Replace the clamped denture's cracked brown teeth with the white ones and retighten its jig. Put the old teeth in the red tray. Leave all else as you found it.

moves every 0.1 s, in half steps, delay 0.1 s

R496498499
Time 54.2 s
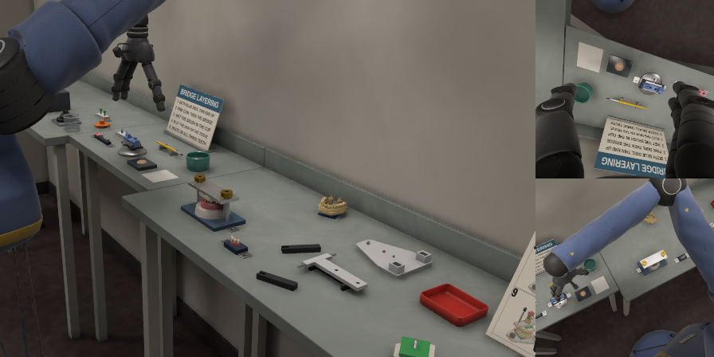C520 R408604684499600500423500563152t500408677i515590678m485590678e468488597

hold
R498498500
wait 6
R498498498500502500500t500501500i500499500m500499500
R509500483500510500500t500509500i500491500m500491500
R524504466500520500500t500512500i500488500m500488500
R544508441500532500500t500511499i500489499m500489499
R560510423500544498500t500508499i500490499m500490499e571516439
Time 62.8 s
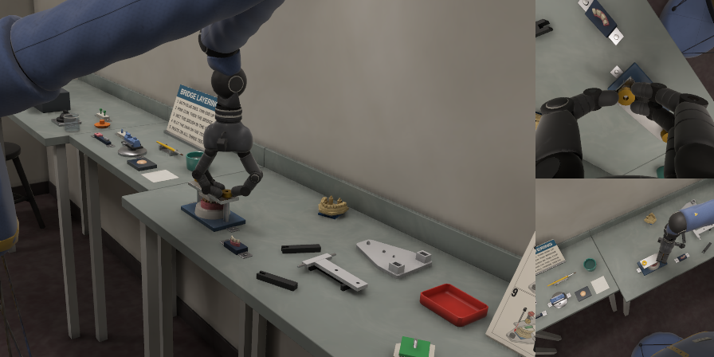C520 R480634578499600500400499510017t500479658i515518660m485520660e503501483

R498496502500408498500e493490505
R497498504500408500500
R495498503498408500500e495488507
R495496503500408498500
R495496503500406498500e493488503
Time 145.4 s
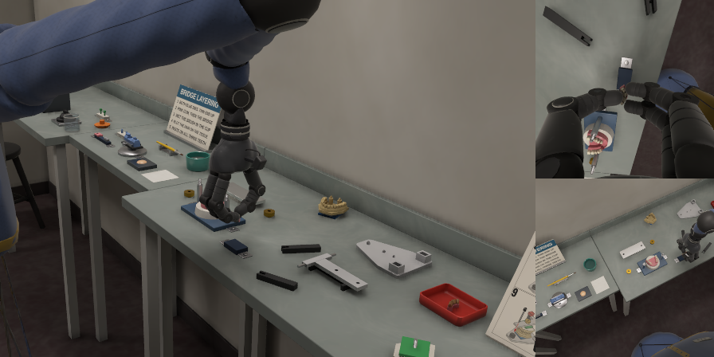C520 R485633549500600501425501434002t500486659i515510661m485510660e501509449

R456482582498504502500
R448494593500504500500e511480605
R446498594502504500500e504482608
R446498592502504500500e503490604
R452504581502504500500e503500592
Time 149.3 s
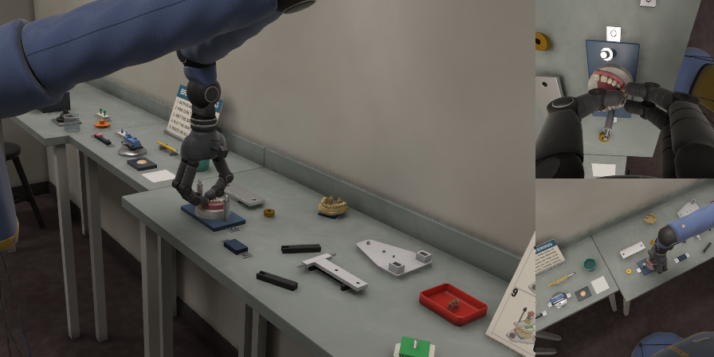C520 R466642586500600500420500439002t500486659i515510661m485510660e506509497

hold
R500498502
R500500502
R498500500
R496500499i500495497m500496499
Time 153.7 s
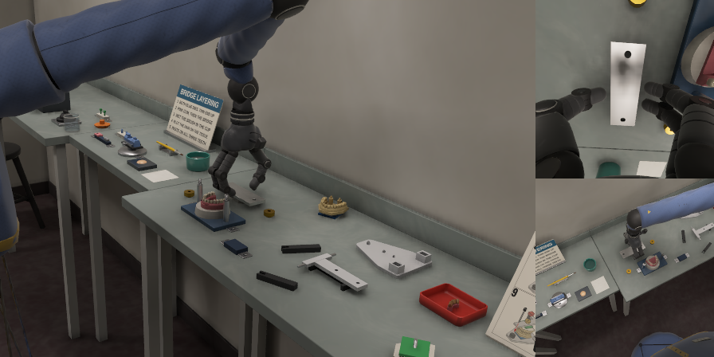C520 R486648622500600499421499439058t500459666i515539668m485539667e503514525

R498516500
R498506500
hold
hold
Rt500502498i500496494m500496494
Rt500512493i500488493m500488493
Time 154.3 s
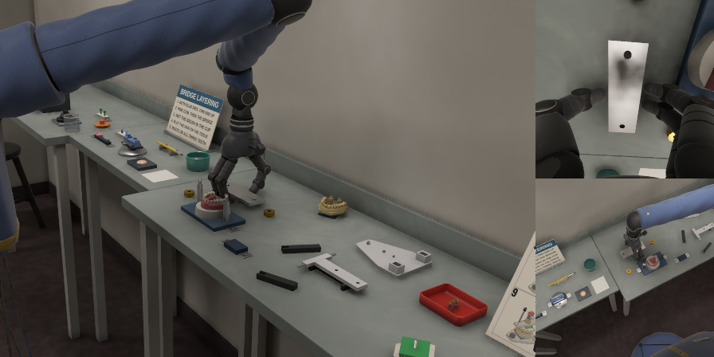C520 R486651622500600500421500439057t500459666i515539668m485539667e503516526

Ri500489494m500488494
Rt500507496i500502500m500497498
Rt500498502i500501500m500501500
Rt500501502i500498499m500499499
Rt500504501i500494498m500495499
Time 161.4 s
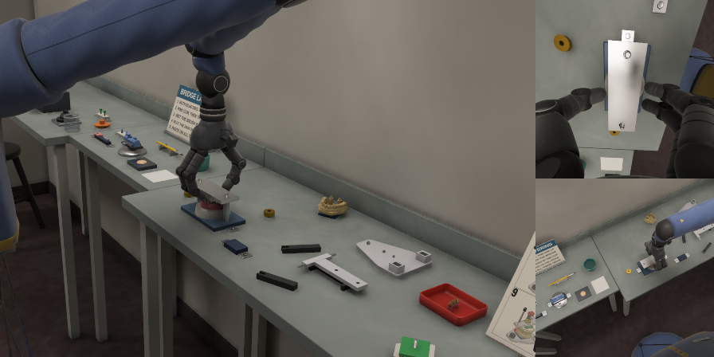C520 R470636590500600500420500439057t500460666i515539667m485539667e505506497

R481460531t500506493e488478522
R468472556t500504494i500495494m500496494e487486551
R456484580i500497498m500497498e484492583
R448496591t500500499e481498598
R446504592t500501500
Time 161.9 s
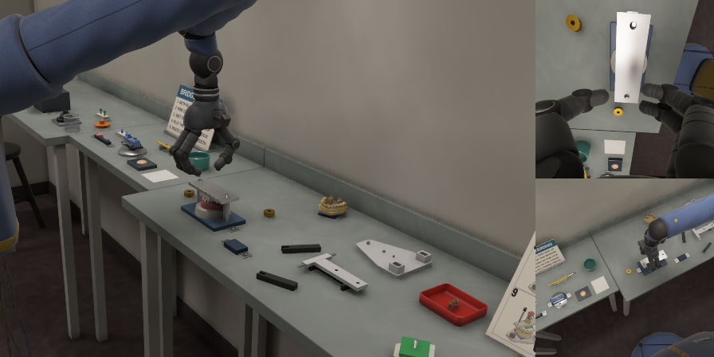C520 R464627602500600500420500439046t500465659i515533660m485534660e500500509

R452514583t500501502
R463534563i500498500m500498500
R475550542t500499500i500499500m500499500
R486558520t500502498i500498499m500498499e504538535
R495550505t500500499i500501500m500501500
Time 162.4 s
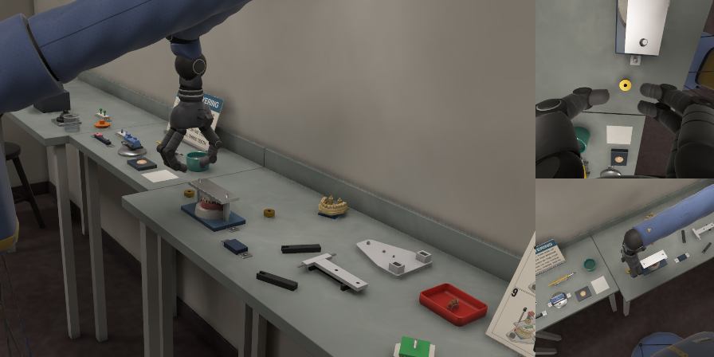C520 R453635621500600499420499440044t500465660i515531660m485531660e496505532

R498530500i500499500m500499500
R496514499t500501500i500501501m500501501
Rt500501500
Rm500501500
hold
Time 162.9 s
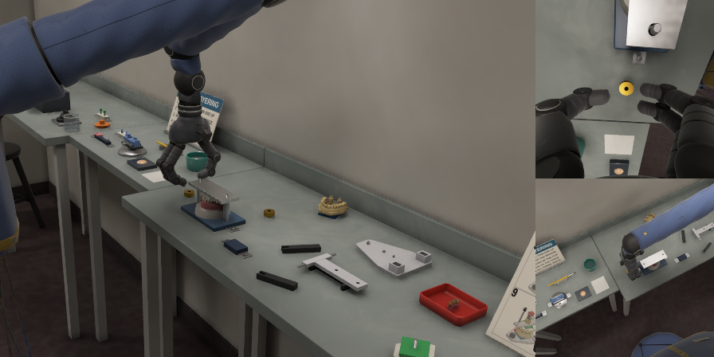C520 R453643622500600500420500439043t500466659i515531660m485531660e497510535

hold
hold
R498514502t500502500i500499500m500499500
R498532502t500504499i500497499m500498499
R498540502t500502500i500499500m500499500
R498536500t500503499i500497499m500498499
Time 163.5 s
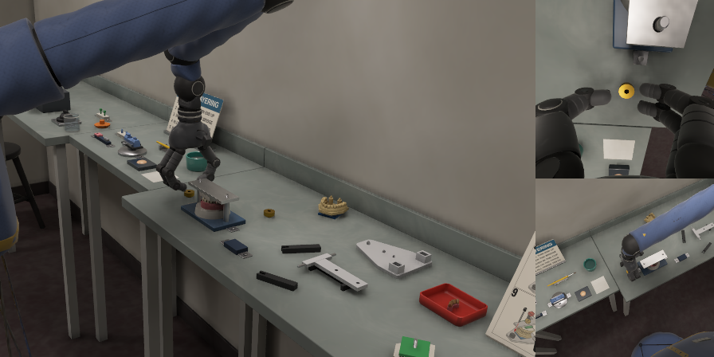C520 R453648622500600500420500439039t500469658i515530660m485531660e498512536

R496526499t500506500i500493500m500493500
R498514500t500511500i500488500m500489500
R498506500m500489501
Rt500498500i500500499m500501500
Rt500498499i500500499m500500499
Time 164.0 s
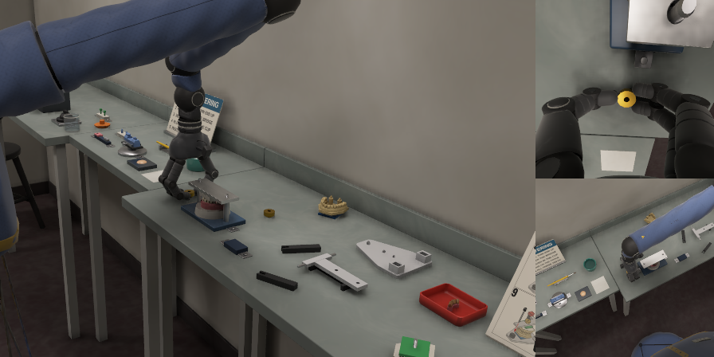C520 R453653622500600500420500439020t500479659i515520660m485521660e499517538

Rt500501497i500498498m500499498
Rt500505498i500495499m500495499
Rt500505499
Ri500496499
Rt500504499m500496499
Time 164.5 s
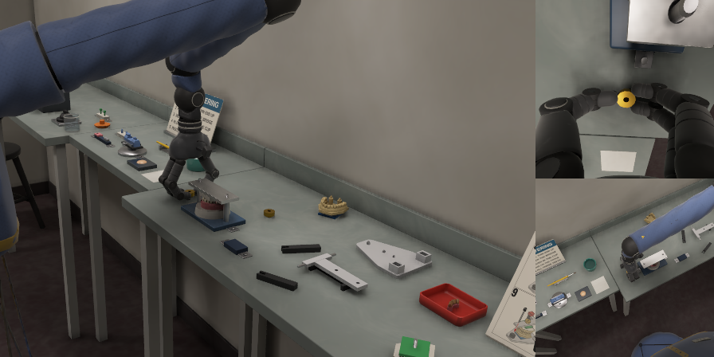C520 R453653622500600500420500439018t500479657i515519659m485520659e499517538

Ri500496499
R498496502t500505498m500496499
R498486502i500496499
R498470502i500495499m500496499e495478493
R496446499m500495498
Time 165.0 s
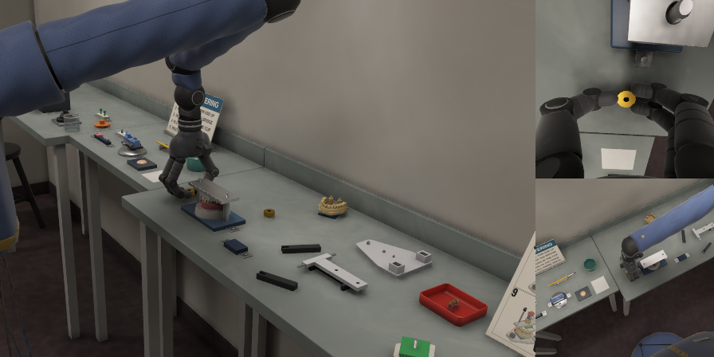C520 R453652622500600500420500439018t500479657i515518659m485520659e499517538

R496426499
R499420496
R501426494500496500500
R502446490500474500500e490460476
R504464488498446500500
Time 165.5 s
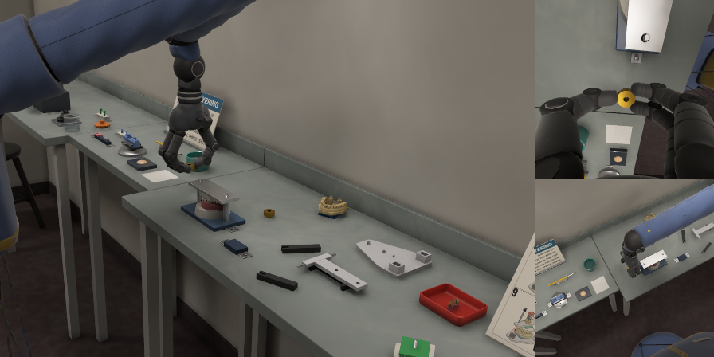C520 R453633621500600500423500436017t500479657i515518660m485519659e497505532

R504474487498424500500
R505480483498410500500e493470479
R506484479500408500500e492470476
R506486477500406500500e492472474
R508490475498406500500e494476477
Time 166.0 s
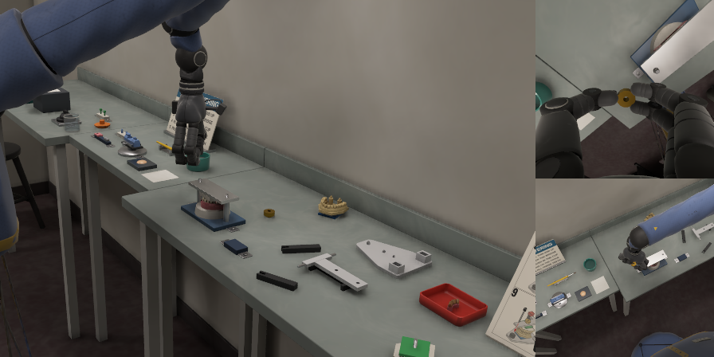C520 R455628616500600500490500400017t500479657i515518660m485519659e494495526

R508492475498406500500e496480477
R508494477500408500500e496480477
R508496477500408500500e496480477
R508498475500406500500e493482479
R506498475498404500500
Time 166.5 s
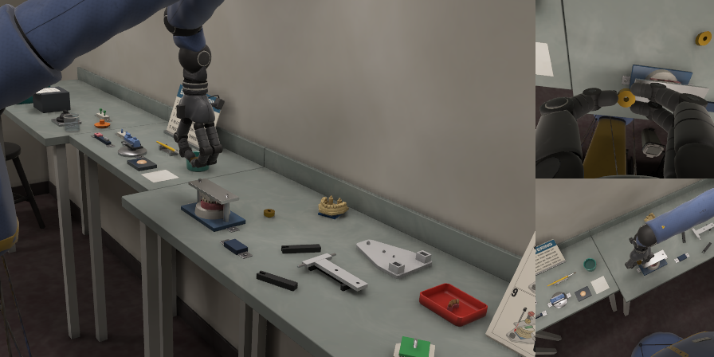C520 R458626609500600500572500431017t500479657i515518660m485519659e491488520

R508496475498406500500
R508496477500412500500
R505498481500440500500e497488481
R502498486500470500500
hold
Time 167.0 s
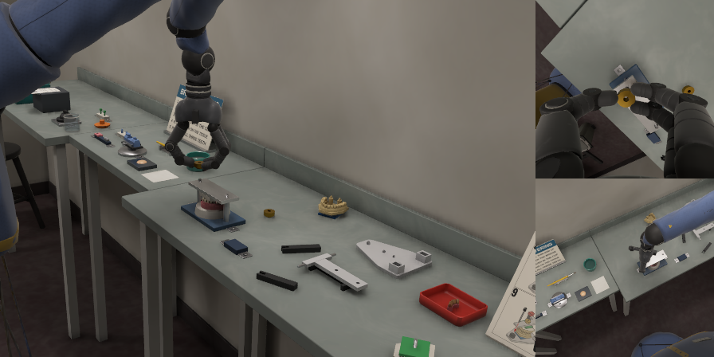C520 R461626603500600500600500496017t500479657i515518660m485519659e490483514

R498498498
hold
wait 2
R498498502
R499502504500498498500
R500506502i500495497
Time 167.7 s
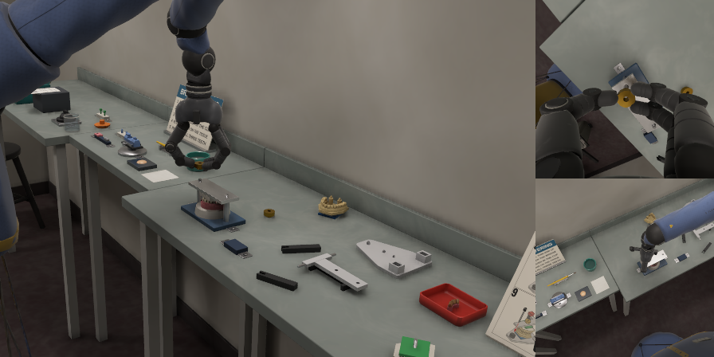C520 R461627602500600500600500498017t500479657i515518660m485519659e489482513

R498508502
R496508501
R496506499
R498506500
R498506502
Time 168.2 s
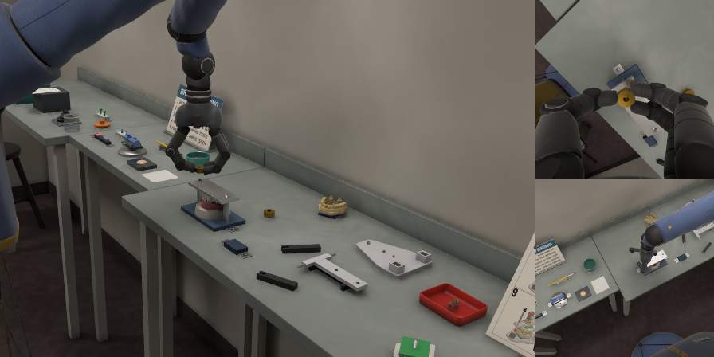C520 R461630602500600500600500499017t500479658i515518659m485519659e490484515

R498506502
R496508499
R496508499
R498506502
R498506502
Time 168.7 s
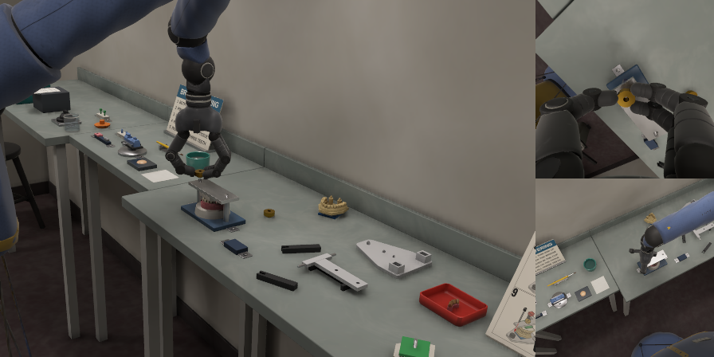C520 R461632603500600500600500499017t500479658i515518659m485519659e491486516

R498506500
R496504499
R496504499
R498504502
hold
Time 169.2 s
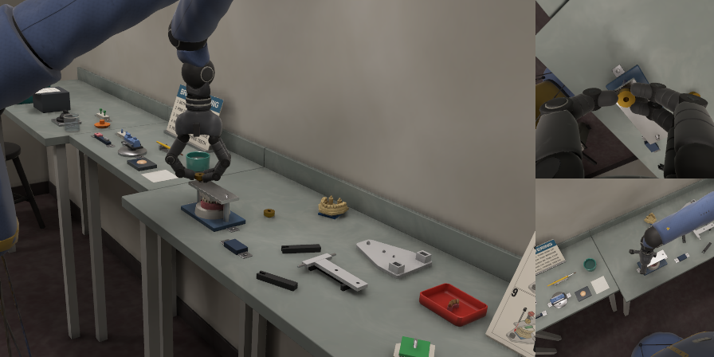C520 R461634602500600500600500499017t500479658i515517659m485519659e492487517

R498498502
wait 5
R498498502500506500500
R500498502500542500500
R499498504500578500500
R499498504500594500500e515524494
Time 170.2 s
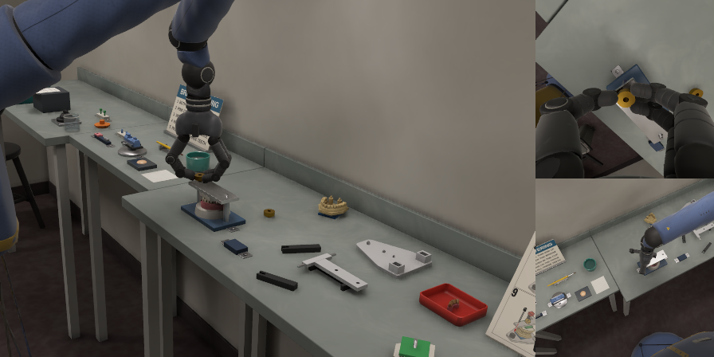C520 R461634602500600500599500486017t500479658i515517659m485519659e493488516

R500498502500598500500
R500498502500598500500e515522494
R500498502500596500500
R500498502500596500500e513522492
R500498502500598500500
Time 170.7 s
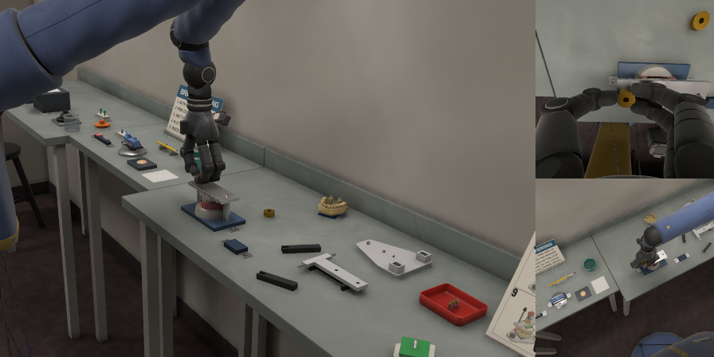C520 R461634603500600500550500413017t500479658i515517659m485519659e496494515

R500498500500598500500
R500498500500598500500e513522494
R498498500500598498500
R498498500500596498500
R498498500500596500500e512520492
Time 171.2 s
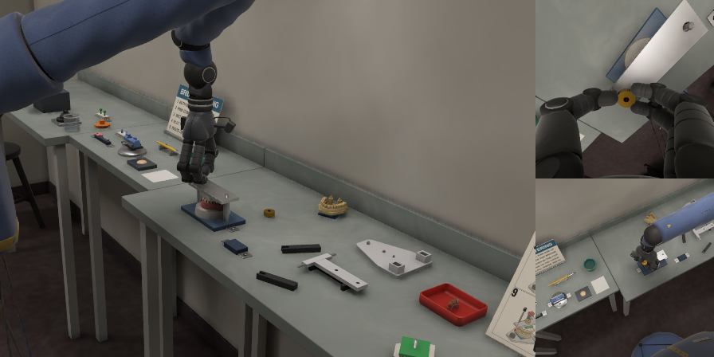C520 R462634602500600500461500408017t500479657i515517659m485520659e499499513

R498498500500598500500
R498498500500596500500
R498498500500596500500e512520492
R496498499500594500500
R496498499500592500500e509518495
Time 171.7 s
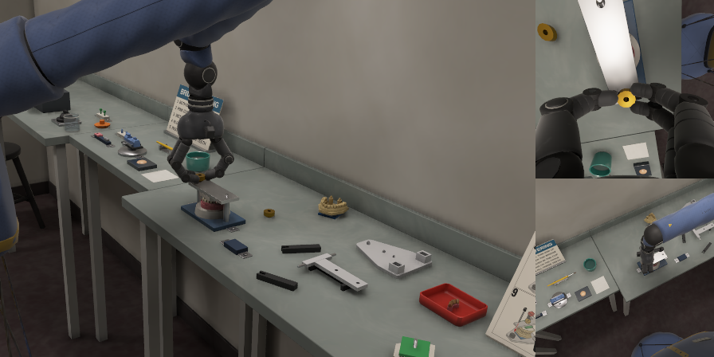C520 R462634602500600500403500476017t500479657i515518659m485519659e502505511

R496498499500590500500
R496496499500592498500
R496498501500592500500e507516497
R496498501500592500500
R496496501500592500500
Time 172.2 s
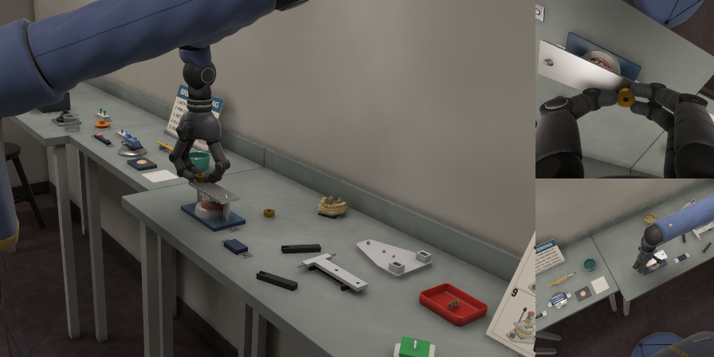C520 R462635602500600500420500560017t500479658i515517659m485519659e504509511

R496498501500592500500e509520495
R496498501500592500500
R496496501500590500500e507516497
R495498503500592500500t500504498i500497499m500497499
R495498503500592498500t500501500i500499500m500499500e506518501
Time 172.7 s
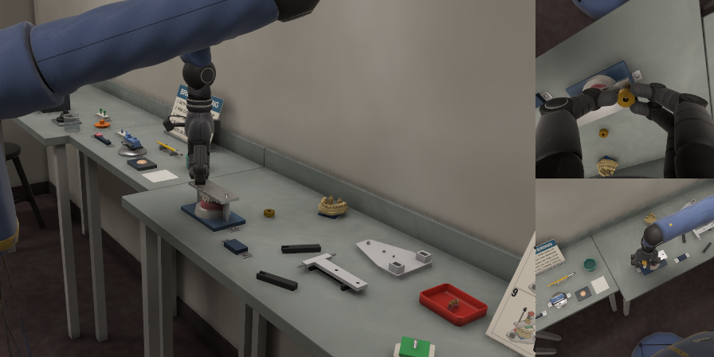C520 R461634602500600500495500600017t500479658i515517659m485519659e506513510

R495496503500590500500t500499500i500501500m500501500
R496498501500560500500t500498500i500503500m500502500
Rt500497500i500504500m500504500
Rt500496500i500504500m500504500
R498496502500500500500i500503500
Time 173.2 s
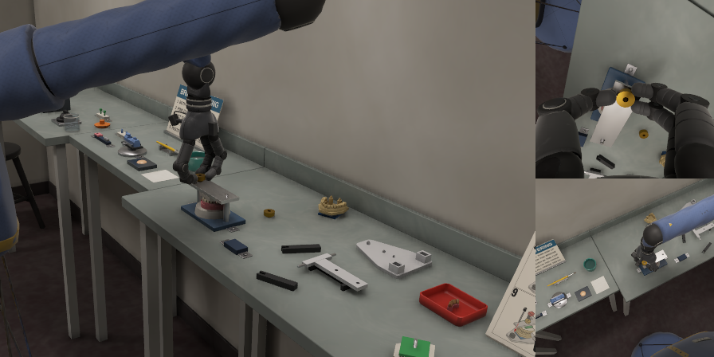C520 R461634602500600500554500584022t500476658i515520659m485521660e507517510

Rt500499500i500504500m500502500
R498498500e498494498
R498496500500488500500m500501500e492476497
R498492498500470500500e487460496
R498494498500444500500e486462498
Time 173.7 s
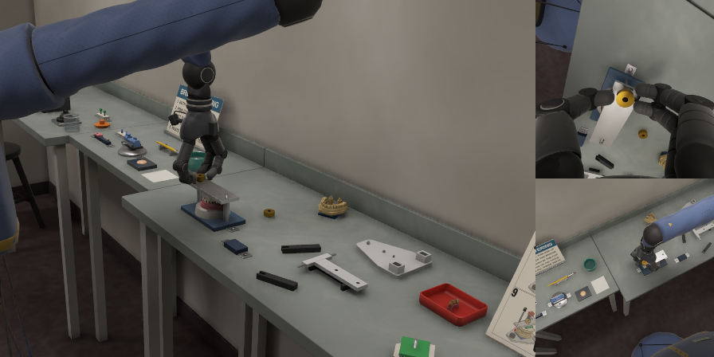C520 R461634602500600500551500586029t500473658i515524659m485525660e506514510

R498496498500422500500i500501500
R498498498500412500500e494486497
R500498500500410500500
R500496502500408498500
R500498500500408498500e494486501
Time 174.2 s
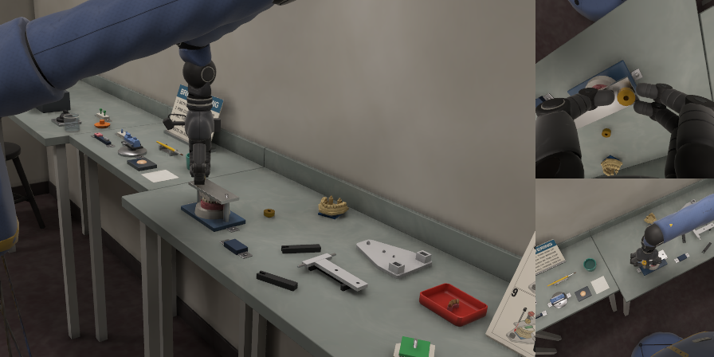C520 R461634601500600500482500598030t500473658i515525659m485525660e503506510

R500498500498408500500
R498496502498410500500e502504498
R500498502500410500500
R500498502500412500500
R497496504500410500500e491484505
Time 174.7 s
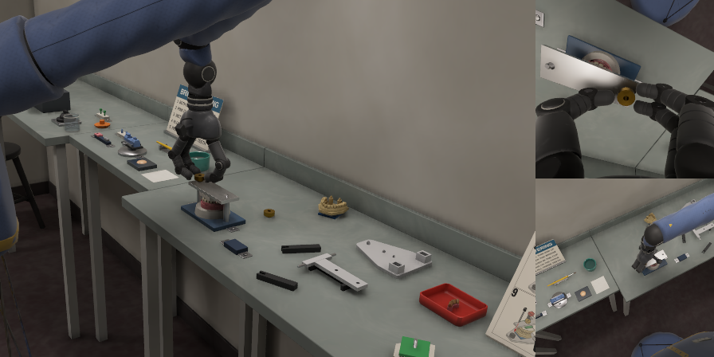C520 R462634602500600500413500549030t500473658i515526659m485525660e502505511

R497498504498408500500
R498498502498406498500
R497496504500404500500e494486501
R498496502500404500500
R496498501500404500500e491486503
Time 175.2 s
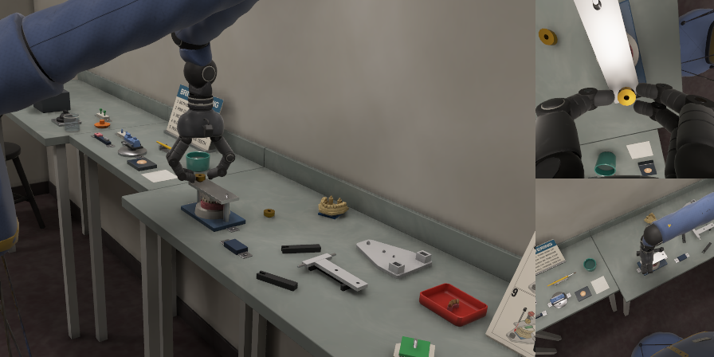C520 R462634602500600500407500463030t500473658i515526659m485525660e500500512

R495498503500404500500
R498496502500404500500e491484505
R496498501500404500500
R496498501500406498500e489484506
R496498501500404498500
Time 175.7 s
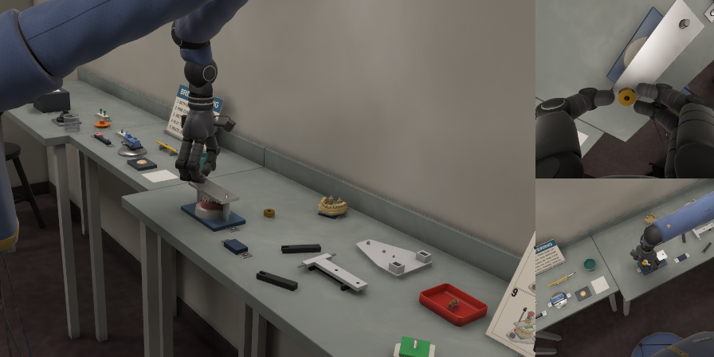C520 R462634603500600500474500404030t500473658i515526659m485525660e497495514

R494496501500404500500e489484504
R494498499498404500500
R496498499500404500500e489484506
R496498499500404500500
R496498499500404500500
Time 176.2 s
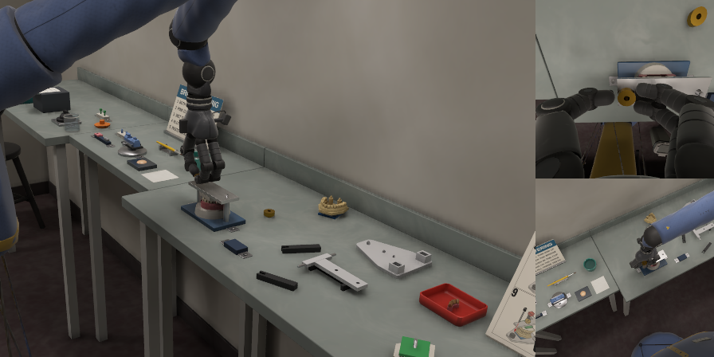C520 R461634603500600500561500421030t500473658i515526659m485525660e493489516

R496500499498404500500t500502500i500498500m500498500e489484506
R496498499500404500500t500505500i500496500m500495500
R496496499500404500500e485482504
R496496497500430500500i500496500m500495500
R498498500500470500500t500502500i500496500m500501500
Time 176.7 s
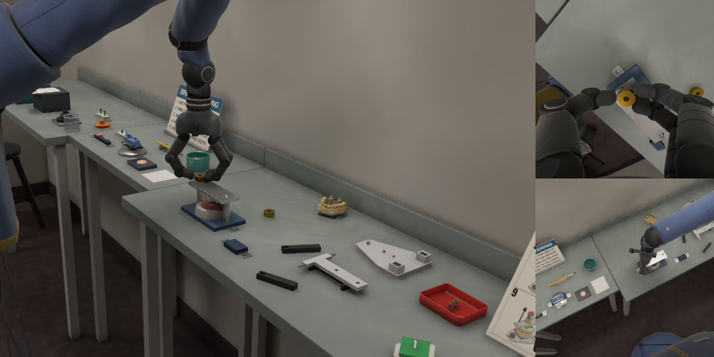C520 R461634602500600500600500501023t500477658i515523659m485522660e489484518

R498498502500494500500t500497501i500496501m500501500
R498498502i500496501
Rt500501500i500500499m500498500
R498498502500526500500t500504498i500499499m500496499e526534490
R498498502500564500500t500507497i500498498m500495498e539552484
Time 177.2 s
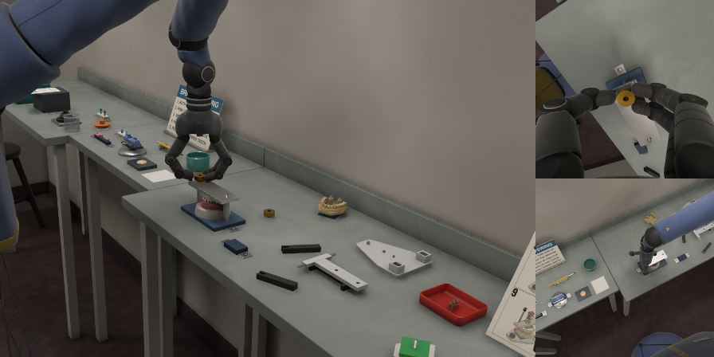C520 R461634602500600500599500515022t500476659i515519660m485521660e488483518

R498500500500588500500t500507497i500496498m500494497
R498498502500594498500t500506497
R498498502500594498500i500496499m500494498
R498498502500594500500t500506498e513522492
R498498502500594500500m500493498
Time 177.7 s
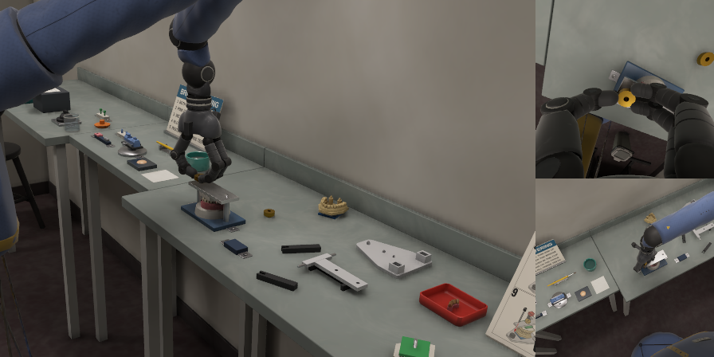C520 R461634603500600500581500441017t500479658i515518659m485520660e495493515

R498498502500596500500
R498498502502594500500e513522492
R498498500500594498500
R498498500500594500500
R498500500500594500500e513522492
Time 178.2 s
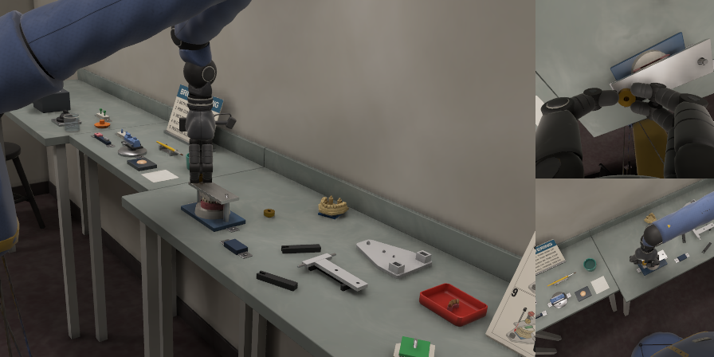C520 R462634603500600500504500400017t500480658i515518660m485520660e498498514

R498498500500594500500
R498498502500594500500e511520496
R498500500500594500500
R498498500500594498500
R498498502500592498500e509520495
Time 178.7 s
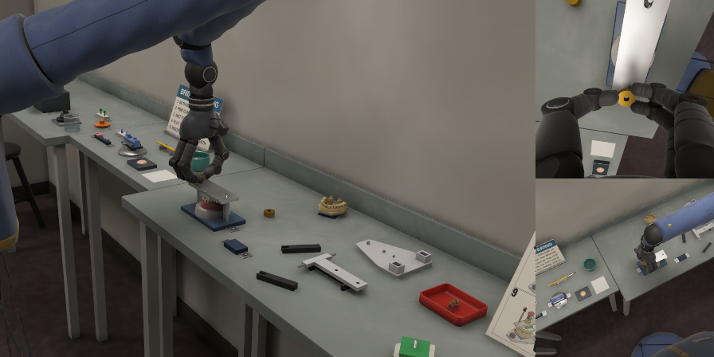C520 R462634602499600500424500435017t500480658i515518659m485520660e501503512

R498500502500590500500e502506498
R498498502500588500500e500498498
R498498502500590500500
R498500502500592500500e507516495
R498498502500594500500
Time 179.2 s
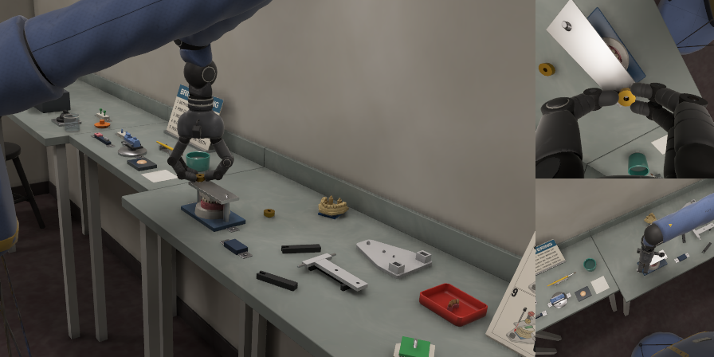C520 R462634602500600500401500517017t500480658i515518659m485520660e503505511

R496498501500594498500
R498500502500596498500e511520496
R496498501500596500500
R496498501500594500500e509518495
R498500502500594500500
